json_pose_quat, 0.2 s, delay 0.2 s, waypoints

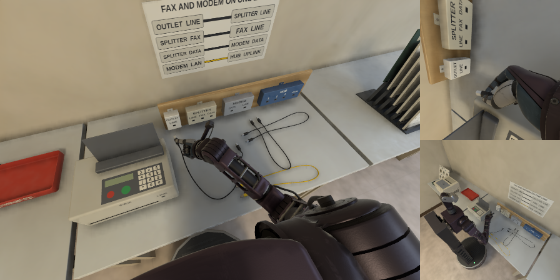R 495 -27 131, 66 75 -12, 21 -33 -92, 0, tips 12 31 104, 14 48 105, 6 38 53, -9 36 47, -18 35 43. Base. Head -19 55. Camera 118 -25 655, 54 -18 -82, -32 -95 0
{"arm": {"position": [0.495, -0.027, 0.131], "rotation": [0.565, -0.738, 0.127, -0.347], "gripper": 0.000, "thumb": [0.012, 0.031, 0.104], "index": [0.014, 0.048, 0.105], "middle": [0.006, 0.038, 0.053], "ring": [-0.009, 0.036, 0.047], "little": [-0.018, 0.035, 0.043]}, "base": [0.000, 0.000, 0.000], "head": [-0.327, 0.964]}

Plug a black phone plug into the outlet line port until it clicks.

{"arm": {"position": [0.553, -0.030, 0.083], "rotation": [0.628, -0.669, 0.238, -0.319], "thumb": [0.014, 0.046, 0.098], "index": [0.016, 0.032, 0.098], "ring": [-0.009, 0.036, 0.048], "little": [-0.018, 0.035, 0.044]}}
